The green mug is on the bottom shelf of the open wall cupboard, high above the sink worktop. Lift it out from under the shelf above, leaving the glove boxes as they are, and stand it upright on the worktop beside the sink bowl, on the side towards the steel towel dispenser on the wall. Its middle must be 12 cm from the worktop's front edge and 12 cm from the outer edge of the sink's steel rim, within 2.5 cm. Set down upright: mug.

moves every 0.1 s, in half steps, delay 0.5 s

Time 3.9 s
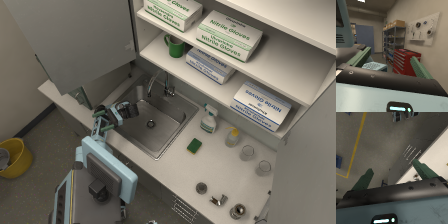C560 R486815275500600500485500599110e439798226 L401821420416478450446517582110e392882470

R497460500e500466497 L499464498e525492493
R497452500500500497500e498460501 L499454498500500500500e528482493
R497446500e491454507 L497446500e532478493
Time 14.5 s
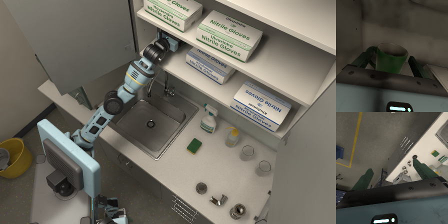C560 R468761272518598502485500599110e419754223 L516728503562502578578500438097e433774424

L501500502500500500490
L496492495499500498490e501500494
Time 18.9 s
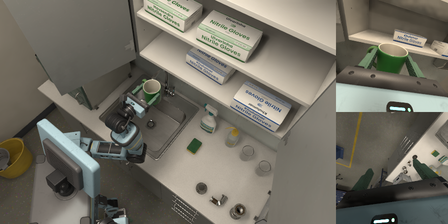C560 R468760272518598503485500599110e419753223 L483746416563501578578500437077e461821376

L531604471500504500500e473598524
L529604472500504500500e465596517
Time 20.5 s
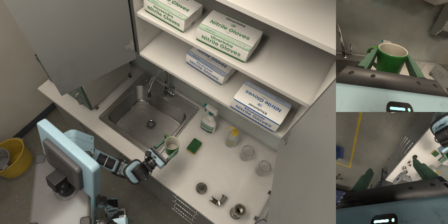C560 R468760272518598503485500599110e419753223 L507835389573501568568499427077e425893378

L507608487
L505596491e473512514
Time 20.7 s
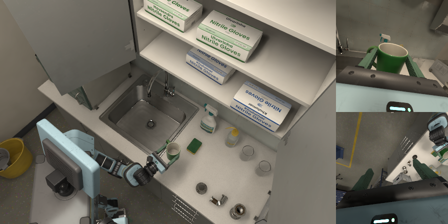C560 R468761272518598502485500599110e419754223 L508844387574501568568499426077e419897380

L504582495
L502562496
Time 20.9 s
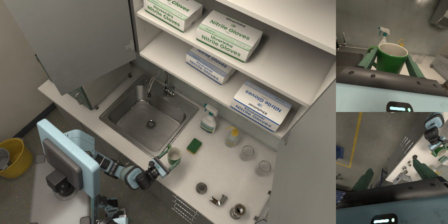C560 R468761272518598502485500599110e419754223 L510856385574501567567500426077e413900379

L500548497
L502524499
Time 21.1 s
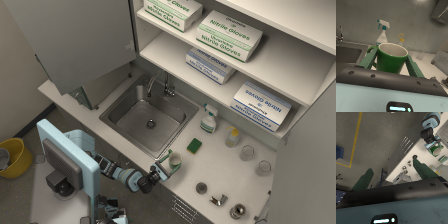C560 R468761272518598503485500599110e419754223 L511868383575501567567500425077e408902380

L500508500
hold
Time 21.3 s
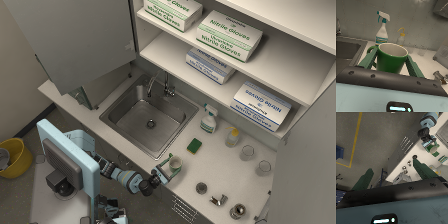C560 R468761272518598502485500599110e419754223 L511878382575501567567500425077e406903381

hold
hold
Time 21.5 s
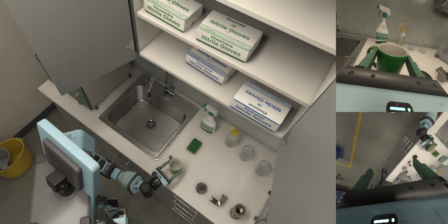C560 R468761272518598502485500599110e419754223 L512885382575501567567500425077e405903381

hold
L500502500
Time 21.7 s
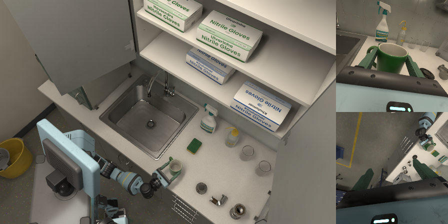C560 R468761272518598502485500599110e419754223 L512887382575502567567500425077e405903381

L500508500
L500510500
L500510500
L500510500
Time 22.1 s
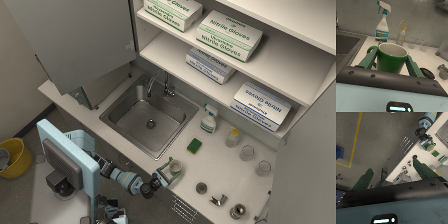C560 R468761272518598502485500599110e419754223 L512887382575502567567500425077e405903381

L500510500
L500510500
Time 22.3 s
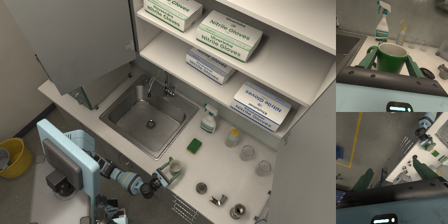C560 R468761272518598502485500599110e419754223 L512888382575502567567500425077e405903381

L500510500
L500510500
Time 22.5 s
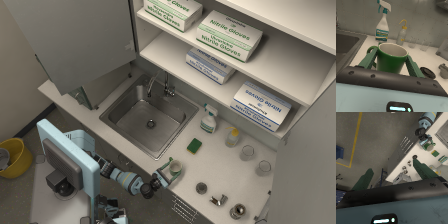C560 R468761272518598502485500599110e419754223 L512889382575502567567500425077e404903381

L500508500
L500508500
